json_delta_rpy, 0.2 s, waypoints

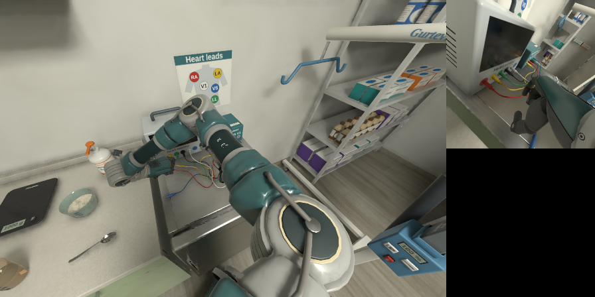R 561 -244 921, 15 -22 -96, -19 -96 19, 24, tips 17 20 106, 16 74 108, 7 44 74, -10 40 63, -22 40 57. Base. Head -53 44. Camera 104 -69 1472, 43 -57 -70, -80 -60 0

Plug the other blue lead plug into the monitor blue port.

{"arm": {"position": {"x": -21.0, "y": 13.8, "z": -1.4}, "rotation": {"roll": 2.9, "pitch": -0.6, "yaw": 8.5}, "grip": 0.26, "thumb": {"thumb_x": -0.9, "thumb_y": -0.6, "thumb_z": 0.5}, "index": {"index_x": 0.0, "index_y": -0.5, "index_z": -0.2}, "middle": {"middle_x": 0.0, "middle_y": 0.1, "middle_z": 0.4}, "ring": {"ring_x": 0.0, "ring_y": 0.0, "ring_z": 2.0}, "little": {"little_x": 0.4, "little_y": 0.2, "little_z": 0.9}}, "base": {"forward": 0.1, "left": -0.1, "turn_left": 0.0}}
